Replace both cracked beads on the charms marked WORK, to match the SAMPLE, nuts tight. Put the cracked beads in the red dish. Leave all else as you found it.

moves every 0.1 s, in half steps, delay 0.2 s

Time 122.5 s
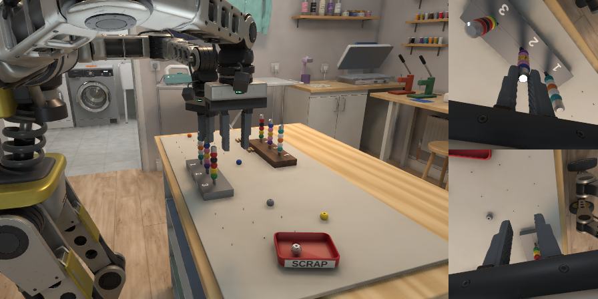C520 R505552396500600500405500470030e471486333 L488566453500600500416500555015e449505514

L500502500500388502510
L500502500500428500500
L500502500500472500500
hold
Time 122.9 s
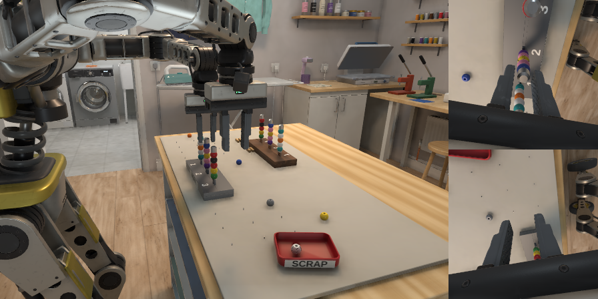C520 R505552396500600500405500470030e471486333 L487567453500600500403500475025e449505514

hold
hold
L500498500500550500500
L500498500500600500500
L500500500500620500500
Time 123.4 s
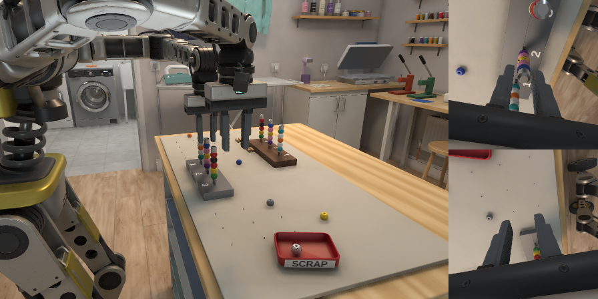C520 R505552396500600500405500470030e471486333 L487567453500600500405500470025e449505514

L500500500500620500500
L500500500500620500500
L500500500500622500500
L500500500498622500500
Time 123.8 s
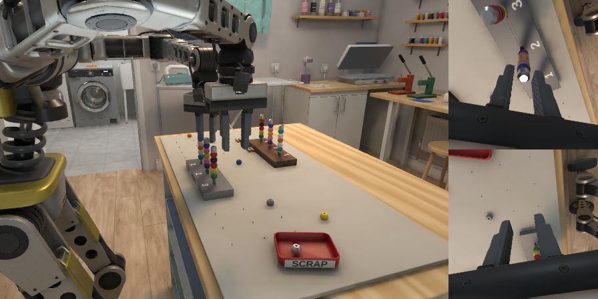C520 R505552396500600500405500470030e471486333 L487567453500600500412500547025e449505514

L500500500498620500500
L500500500500620500500
L500500500500622500500
L500500500500622500500
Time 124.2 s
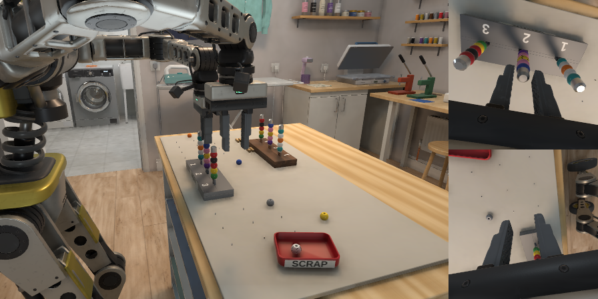C520 R505552396500600500405500470030e471486333 L487567453500600500482500598025e449506514

L500500500500620500500
L500500500498620500500
L500500500498620500500
L500500500500620500500
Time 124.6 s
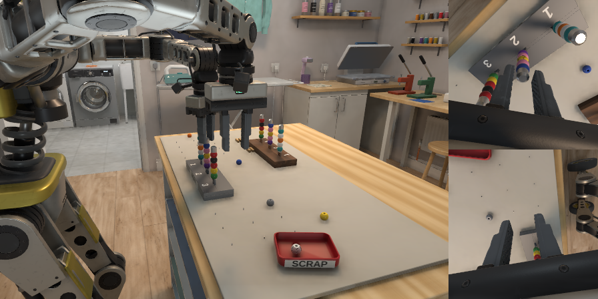C520 R505552396500600500405500470030e471486333 L487567453500600500565500576025e449506514

L500500500500622500500
L500500500500622500500
L500500500498620500500
L500500500498620500500
